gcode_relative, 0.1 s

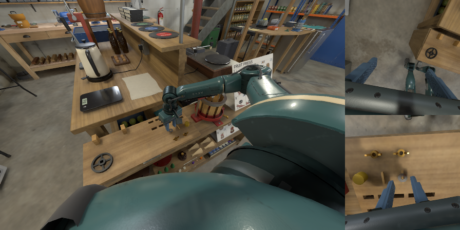R 415 -261 63, 0 0 -100, -6 100 0, 36. L 482 332 408, 0 0 -100, 0 -100 0, 110. Base. Head -35 46. Camera 95 -46 557, 56 -40 -72, -58 -82 0

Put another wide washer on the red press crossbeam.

T1 G91 G1 X-0.1 Y-0.1 Z-7.4
